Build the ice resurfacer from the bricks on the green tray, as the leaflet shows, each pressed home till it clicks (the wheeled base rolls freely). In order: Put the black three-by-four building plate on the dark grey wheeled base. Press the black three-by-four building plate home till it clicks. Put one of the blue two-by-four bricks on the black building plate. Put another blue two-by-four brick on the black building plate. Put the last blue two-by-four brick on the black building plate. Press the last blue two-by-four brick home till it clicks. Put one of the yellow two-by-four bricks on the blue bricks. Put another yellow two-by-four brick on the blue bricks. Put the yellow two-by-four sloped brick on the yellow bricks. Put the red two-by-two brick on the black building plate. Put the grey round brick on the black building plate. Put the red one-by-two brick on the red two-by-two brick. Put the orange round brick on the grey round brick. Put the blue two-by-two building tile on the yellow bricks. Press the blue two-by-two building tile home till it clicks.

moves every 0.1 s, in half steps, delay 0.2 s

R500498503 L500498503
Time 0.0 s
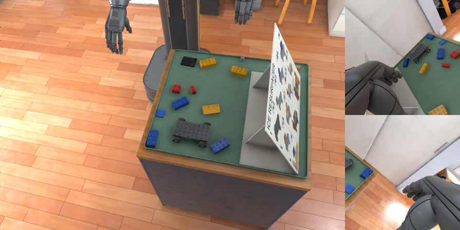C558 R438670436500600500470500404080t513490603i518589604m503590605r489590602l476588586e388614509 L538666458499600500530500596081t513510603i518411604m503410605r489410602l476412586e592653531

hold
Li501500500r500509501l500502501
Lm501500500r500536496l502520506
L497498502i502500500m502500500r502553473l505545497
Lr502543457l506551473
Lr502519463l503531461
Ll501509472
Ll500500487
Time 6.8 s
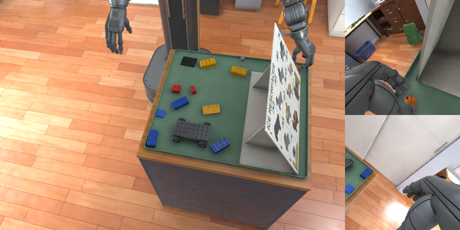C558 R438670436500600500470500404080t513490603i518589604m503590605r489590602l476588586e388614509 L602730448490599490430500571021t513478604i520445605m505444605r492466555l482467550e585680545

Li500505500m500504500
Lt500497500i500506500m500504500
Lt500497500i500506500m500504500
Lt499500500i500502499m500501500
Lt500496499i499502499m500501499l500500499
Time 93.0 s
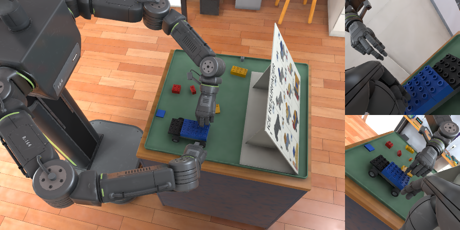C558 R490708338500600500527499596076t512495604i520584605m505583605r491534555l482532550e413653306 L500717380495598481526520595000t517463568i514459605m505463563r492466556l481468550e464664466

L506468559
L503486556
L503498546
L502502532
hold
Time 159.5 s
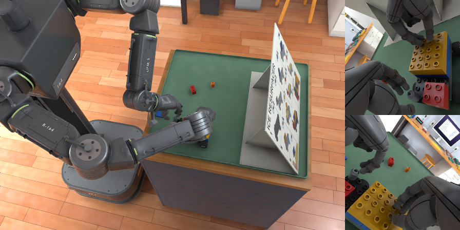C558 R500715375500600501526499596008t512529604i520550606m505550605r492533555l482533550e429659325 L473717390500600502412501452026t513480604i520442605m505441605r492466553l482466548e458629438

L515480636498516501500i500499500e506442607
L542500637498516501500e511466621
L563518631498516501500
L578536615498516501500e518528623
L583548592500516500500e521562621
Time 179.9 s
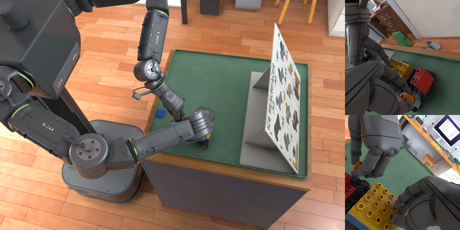C558 R500716376501600501526499596008t512529604i520550606m505550605r492533555l482533550e429659325 L477718388503600501421502561009t512473604i520452605m505451605r491464547l482465543e466643471

hold
hold
Ri501500499 L498506501
hold
hold
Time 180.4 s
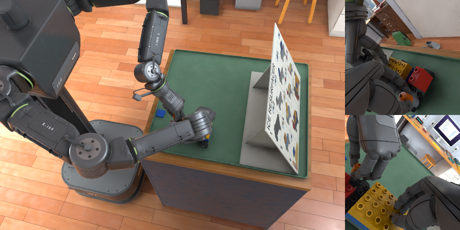C558 R500715376501600501526499596008t512529604i519550606m505550605r492533555l482533550e429658325 L477719388503600501421502561008t512472604i520452605m505451605r491464547l482465543e466644470

Rm500500501
Ri500500501 Lt500493498i500502499m500504498
L498502501t500499500i500501500m500501500
Lt500501500i500499500m500499500
L498500501t500501500i500498500m500498500
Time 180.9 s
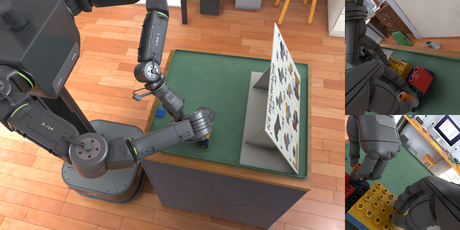C558 R500715376501600501526499596008t512529604i520550605m505550605r492533555l482533550e429658325 L477719388503600501421502561009t512472604i520452605m505451605r491464547l482465543e466644470

L498498501t500502500i500498500m500498500
L498496501t500502500i500497500m500497500
L498494501t500503500i500497500m500496500
L498490501i500496500m500496500r500500501l500500501
Rm499500500 L498484501t501501500
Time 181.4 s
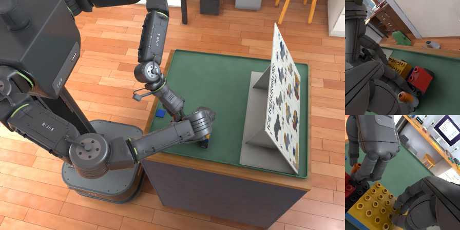C558 R500715376501600501526499596008t512529604i520550606m505549605r492533555l482533550e429658325 L477719388503600501421501561015t512476604i520448605m505447605r491464547l482465543e466644470

L498470501t501501500i500497500r500502505l500502504
L497458502r500501503l500501503
L494448502m500499500
L489448506r500500502l501501503
L486460511
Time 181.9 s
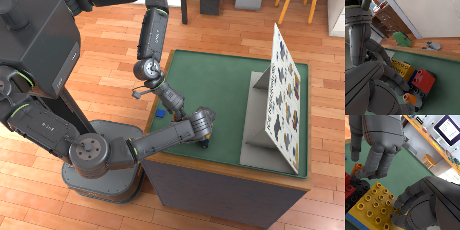C558 R500715376501600501526499596008t512529604i520550606m505549605r492533555l482533550e429658325 L477714388503600501421502561021t512477604i520444605m505444605r491466551l481466547e466640472

Rm501501501 L484474512
L487486510r500500502l500500501
Ll500500501
Lr500500502
hold
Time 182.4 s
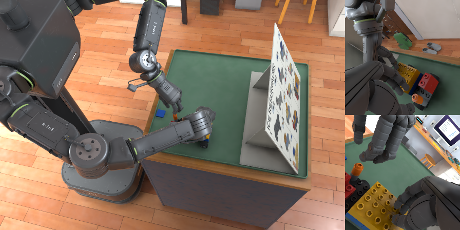C558 R500715376501600501526499596008t512529604i520550606m505549605r492533555l482533550e429658325 L474708390503600501421502561022t512478604i520444605m505443605r491466554l482467549e465637474

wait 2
Li500499501
Rm500502500 Lt500506501i499492502m500506497
Lt500517502i497481502m499517484
Lt500527500i497473499m500520469
Lt501526498i496477497m501512466
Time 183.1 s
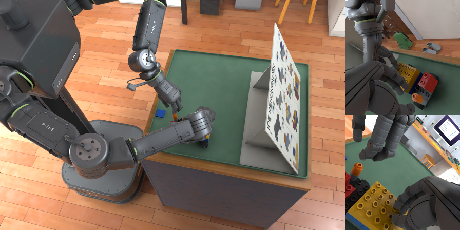C558 R500715376501600501526499596008t512529604i520550606m505550605r492533555l482533550e429658325 L474708390503600501421501561026t512481605i519438606m505447603r491466555l482467550e465637474

Li495486497m501503479
Ri499500499 Lt500508498m500501491
Lm500500495
Ri499499499m500500501
Ri500499500
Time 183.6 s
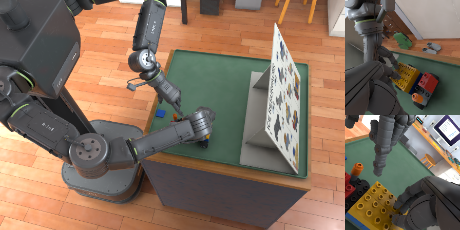C558 R500716376501600501526499596008t512529604i520550605m505550605r492533555l482533550e429658325 L474708390503600501421501561060t513510603i513411604m505464566r491466555l482467550e465637474

R497490500 L494498505499506498500t500492501i500504502e498496504
R497466500 L484494512499518498500t500488497i500509500e495486519
R490444490502502499500 L475492523500532500500t500486491i500511496e492486535
R471434467 L467494529500542500500t500488487i500512490e490488549
R449440441m500499499 L464500531500546503500t500490490i500511488e489492554
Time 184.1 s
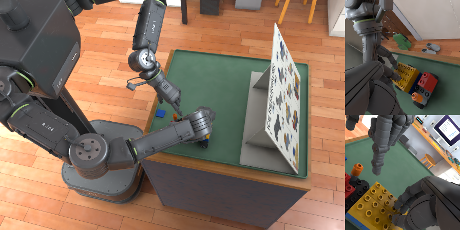C558 R500713375500600501526499596008t512529604i520549605m505550606r492533555l482533550e428657324 L473708391503600501424502565047t513500603i513419605m505464563r491466555l482467550e465635477

R430456421500500500500 L462508530500548503500t500496494i500509491e489496547
R420476408 L465516527500548503500t500497498i500503496e489498541
R416492403 L469524525501548502500t500498499i500498500e492500532
R418502406 L473530524500546500500t500499500i500501500e493498521
R427510417 L476534521500546500500e496496514
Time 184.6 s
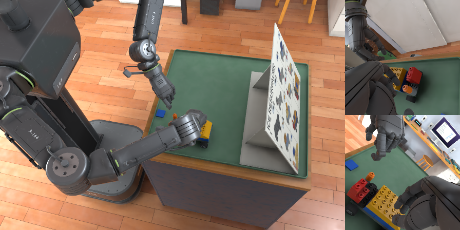C558 R489704363502600501527499596008t512529604i520549605m505549605r492533555l482533550e415652308 L467709396502600500449501586028t513489591i513432592m505464563r491466555l482467550e463634486

R438514431 L479540519500548503500i500502499
R452516446i500501500 L482542516501548502500
R466516463 L486544514501548502500e504488479
R480510478 L487544510501548502500e506486469
R490504490498500501500 L486546508501548504500e507470441
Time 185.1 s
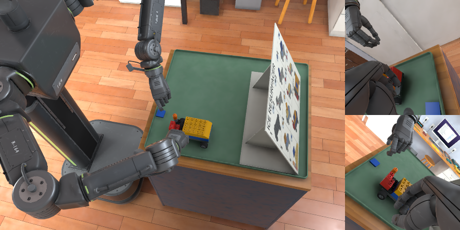C558 R476706348501600501527498596008t512529604i520549605m505549605r492533555l482533550e402653299 L462716400502600500480501598027t513488591i513433591m505464563r491466555l482467550e462633486

L490544500498544501500e508474435
L496540498499540498500e508560501
L502540503500540497500e505610545
L499542508500542500500e501624553
L497540512500536503500e498592530
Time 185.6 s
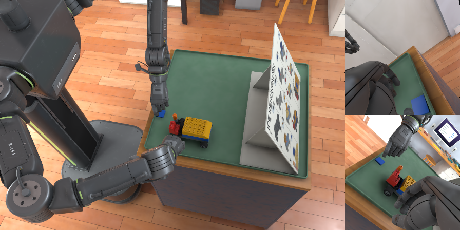C558 R474707345501600501527499596008t512529604i520550605m505549605r492533555l482533550e401653298 L461725400501600500510500599027t513488591i513433591m505464563r491466555l482467550e464637483

L495536507498526501500
L496524501
R497500500 L496514501500508500500
L498504501
hold
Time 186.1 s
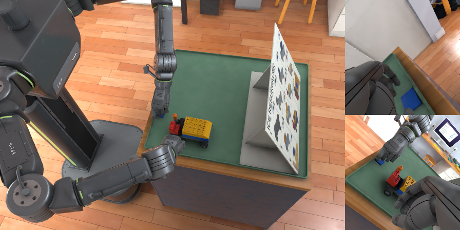C558 R475707346501600501527499596008t512529604i520550605m505549605r492533555l482533550e401653298 L461733402500600500529500596027t513488591i513433591m505464563r491466555l482467550e464650486

hold
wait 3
R498498504
hold
hold
hold
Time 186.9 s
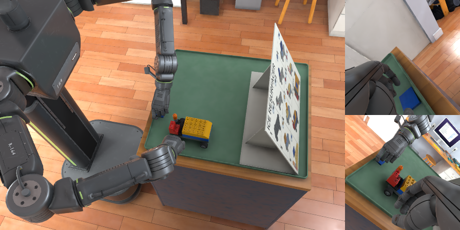C558 R475707346501600501527499596008t512529604i520550605m505549605r492533555l482533550e401653298 L461733402500600500530500595027t513488591i513433591m505464563r491466555l482467550e464650486

hold
L498508501500498500500
L498518501
L498524501
L498524501
L498518501
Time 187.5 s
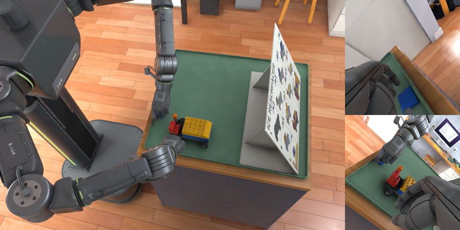C558 R475707346501600501527499596008t512529604i520550605m505549605r492533555l482533550e401653298 L461735402500600500530500596027t513488591i513433591m505464563r491466555l482467550e464652486

L498514501
hold
hold
hold
Lt501495500i501505501
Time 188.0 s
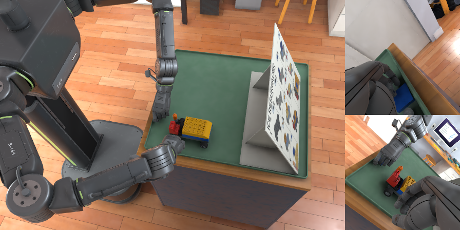C558 R474707346501600501527499596008t512529604i520550605m505549605r492533555l482533550e401653298 L461738402500600500529500596027t513488591i513434591m505464563r491466555l482467550e464654485

hold
hold
Lt500498500i500505500
Li500505500
hold
Lt500504500i501505500
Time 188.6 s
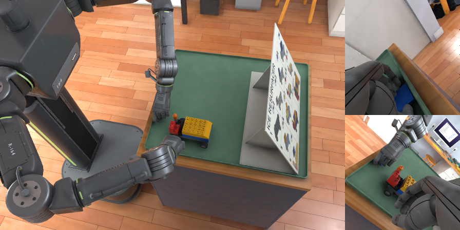C558 R474707346501600501527499596008t512529604i520550605m505549605r492533555l482533550e402653298 L461738401500600500529500596021t514483591i513437591m505464563r491466555l482467550e464654485

hold
Li501505500
Li500505500
hold
Li500504500
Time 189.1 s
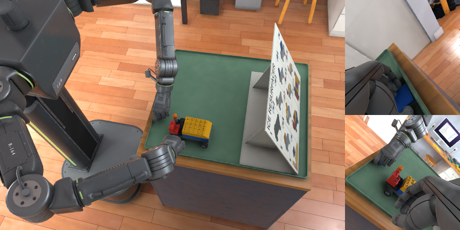C558 R475707346501600501527499596008t512529604i520550605m505549605r492533555l482533550e402653298 L461738401500600500529500596021t514486590i514441591m505464563r491466555l482467550e464654485

Li501504500
Lt500499500i500500501
Lt500496499i500502499m500500499r500500499l500500499
Lt500494499i500504498m500500497r500500497l501500498
L500498503
L500492503i501506499m500500497r500500498l501499498
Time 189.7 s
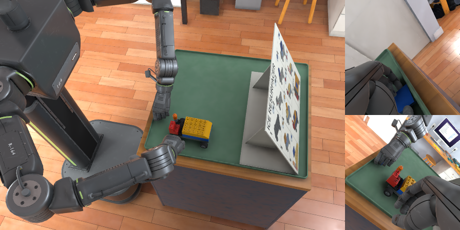C558 R475707346501600501527499596008t512529604i520550605m505549605r492533555l482533550e402653298 L461738402500600500529500596018t514484590i514444591m505464561r491466554l482467549e464654485

L498486501m500500497r500500498l501500498
L498478501r500500498
L496470501m500500497r500500498l500500498
L496464501
L498462501m500500497r500500498l500500498
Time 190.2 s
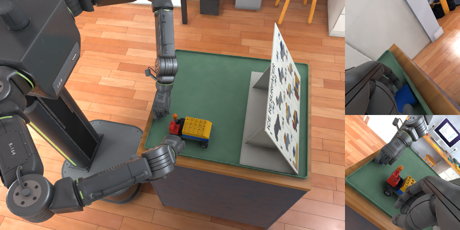C558 R475707346501600501527499596008t512529604i520550605m505549605r492533555l482533550e401653298 L461735402500600500529500596017t514483591i514443592m505463557r492466551l483467546e464652486

L498464501e501474504
L498474501e501478502
L498484501m500499498r500499498l500499499e502486499
Le502496499
hold
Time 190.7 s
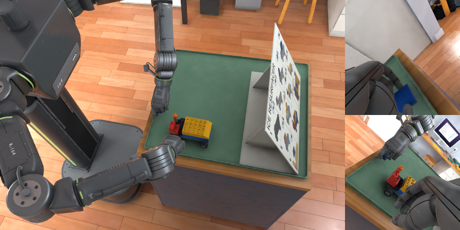C558 R475707346501600501527499596008t512529604i520550605m505549605r492533555l482533550e401653298 L461729402500600500529500596017t514483591i514443592m505463554r492466549l482467544e463647487

hold
L506476495
L516454488501498502500
L533426474
L547410463504498502500
L563404450504498502500
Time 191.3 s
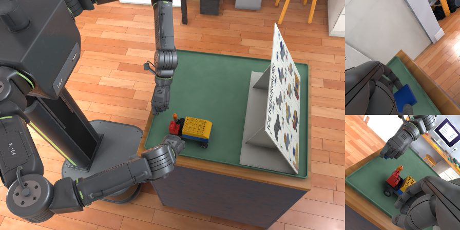C558 R475707346501600501527499596008t512529604i520550605m505549605r492533555l482533550e401653298 L463725401500600500529500596018t514483591i514443592m505462553r492465548l482466543e463645487

L574408439505498503500
L587424429e513492423
L596446424502498503500e514506402
L596480424502498503500e510522393
L589514429502498503500
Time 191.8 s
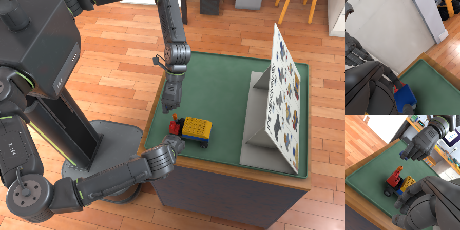C558 R475707346501600501527499596008t512529604i520550605m505549605r492533555l482533550e401653298 L477708389497600504528497596018t514483591i514443592m505462553r492465548l482466543e465642475

L568542447
L544558465501498502500
L520558484
R498498504 L508548494
L500530500500498497500
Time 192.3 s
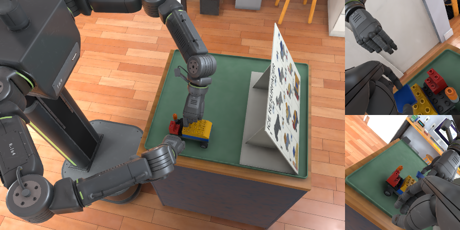C558 R475707346501600501527499596008t512529604i520550605m505549605r492533555l482533550e401653298 L492712377494600505527496596018t514483591i514443592m505462553r492465548l482466543e465651458

hold
hold
hold
hold
hold
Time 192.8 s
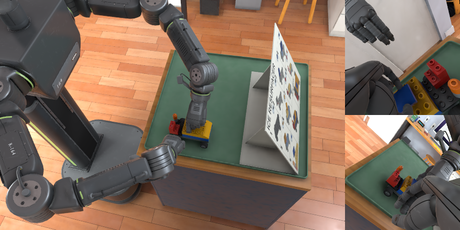C558 R475707346501600501527499596008t512529604i520550605m505549605r492533555l482533550e401653298 L492717377495600506526496596018t514483591i514443592m505462553r492465548l482466543e465653457

hold
hold
L498498504
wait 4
L497502502502500499500
L498504501502500496500
L498506501503500495500
L498506501
L497508502
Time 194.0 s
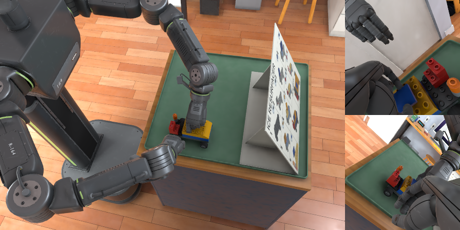C558 R475707346501600501527499596008t512529604i520550605m505549605r492533555l482533550e402653298 L492718377496600506526495596018t514483591i514443592m505462553r492465548l482466543e465653457

L497510502
L497510502
L500512503
L500516503
L500518503
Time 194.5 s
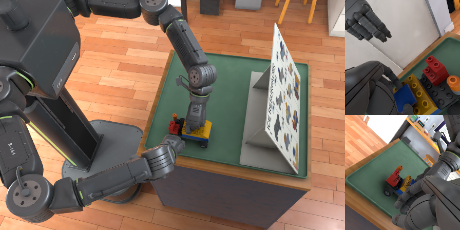C558 R474707346501600501527499596008t512529604i520550605m505549605r492533555l482533550e402653298 L492719377498600507526494596018t514483591i515443592m505462553r492465548l482466543e465654456

hold
hold
hold
L498510504
L498504504
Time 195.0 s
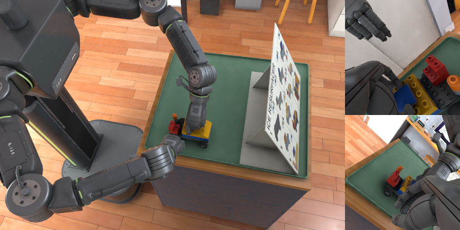C558 R474707346501600501527499596008t512529604i520550605m505549605r492533555l482533550e402653298 L492719377498600507526494596018t515484591i515444590m505462553r492465548l482466543e465654456

L498500504
L498496504i500504500r500499499l500499500
L498494504t500499500i500501500r500499500
Lt500501500i500500499r500501500l500501500
Lt500502499i500499499r500501500l500501500
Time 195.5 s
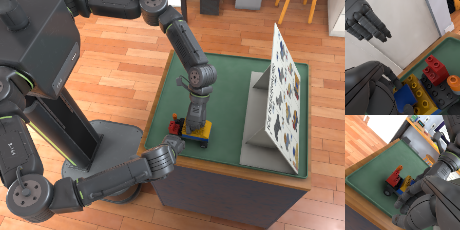C558 R475707346501600501527499596008t512529604i520550605m505549605r492533555l482533550e402653298 L492719377497600507526494596018t514483591i514444591m505462553r492465547l482466543e465654457

Lt500503500i500498500
Lt500502500i500498500
Lt500499500i500498500r500500501
L498494501i500497501m500501504r500500503l501501502e499494496
L498486501497500500500i499497501m500502506l501501504e500490500
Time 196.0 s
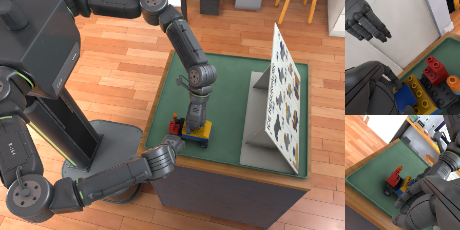C558 R475707346501600501527499596008t512529604i520550605m505549605r492533555l482533550e401653298 L492719377498600507526493596022t514486591i514441590m505462553r492466547l481466543e465653457

L499478506486500501500t499499500i499497501m500501507r500500505
L500470510471500502500m500500505
L500468513460500504500m500499504r500500504l500500501
L501468514457500503500r500500502l500500501
L501476512467500503500r500500502l500500501
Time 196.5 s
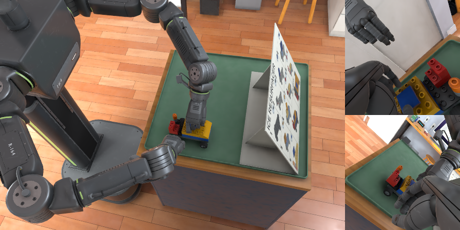C558 R475707346501600501527499596008t512529604i520550605m505549605r492533555l482533550e402653298 L493715377497600499526502597021t514484591i514438591m505464560r492466553l482467547e466654463

L501486507l500500501
Ll500500502
hold
hold
hold
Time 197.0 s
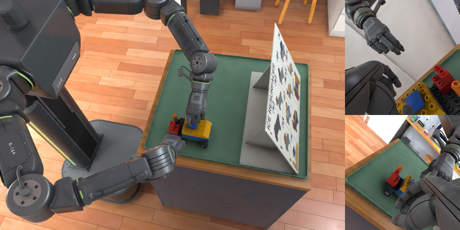C558 R475707346501600501527499596008t512529604i520550605m505549605r492533555l482533550e402653298 L493712378495598481526519595021t513484591i514437591m505463562r492466556l482468549e465658469

hold
Lt511494502i500494502m500500505r500501501
Lt531479500i501476507m499491527r499500514l500501503
Lt541462491i504456500m498455542r497478540l497494524
Lt531450478i506456491m499418523r494434538l489463537
Lt506449471i507469484m500419494r495418512l482438522
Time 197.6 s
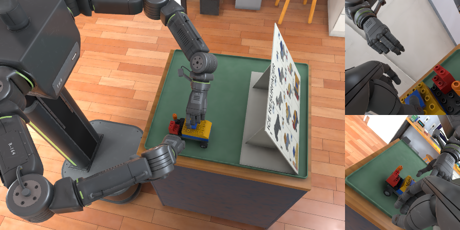C558 R475707346501600501527499596008t512529604i520550605m505549605r492533555l482533550e402653298 L493712378495598481526519595021t544466592i514412598m504452592r491465575l484468558e465658469

Lt495465476i506486489r496436486l487439497
Lt488481488i503496496m500491493r500479489l497465486
Lt492496499i498509508m500505504r500497497l501492494
Lt495511509i493533522m499537516r501520511l501503503
Lt491524512i492559522m500573501r503556509l504530512
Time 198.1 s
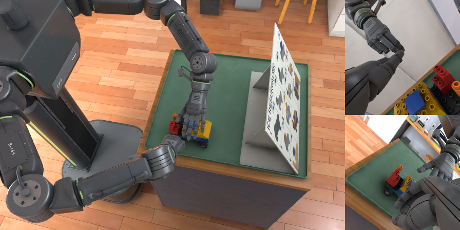C558 R475707346501600501527499596008t512529604i520550605m505549605r492533555l482533550e402653298 L493712378495598481526519595021t550414562i521384586m504378592r486385588l466401576e465658469

Lt482534507i496563512m501576470r505576480l512559497
Lt473537497i500545500m502547461r505557460l513557472
Lr502524461l504533466
Lt489514496i500508498l504508476
Lm500501495r500500493l503500492
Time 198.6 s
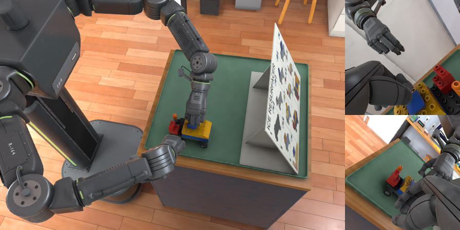C558 R475707346501600501527499596008t512529604i520550605m505549605r492533555l482533550e402653298 L493712378495598481526519595000t523457570i514456605m505463568r491466562l478467559e465658469

Lt498503499i500502500m500500496l501500496
L498502501t499501499
L498508501t499501499
L498512501
L497512502t499500500
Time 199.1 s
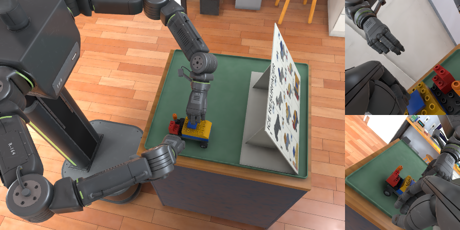C558 R475707346501600501527499596008t512529604i520550605m505549605r492533555l482533550e402653298 L493712378495598481526519595000t519462568i515460605m505463563r491466555l481468550e465658469

L497512502t499500500
L497512502
L498512501
L498512501
L498514501
